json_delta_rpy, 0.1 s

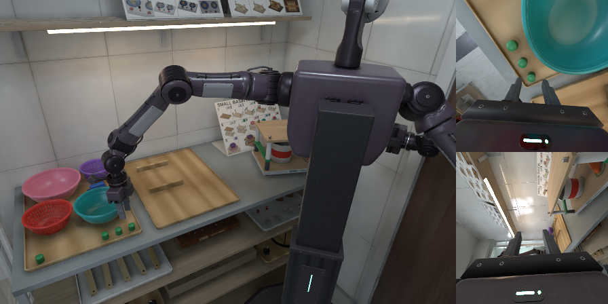R 330 -173 315, 26 97 2, 2 2 -100, 44. L -148 686 85, -3 -9 -100, 98 21 -5, 42. Base. Camera -909 110 823, 85 21 -48, 26 -97 2

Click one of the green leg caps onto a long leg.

{"right": {"position": {"x": -0.8, "y": -0.1, "z": 0.2}}, "left": {"position": {"x": -11.0, "y": 6.9, "z": -2.1}, "rotation": {"roll": 1.5, "pitch": -0.5, "yaw": -1.2}}}
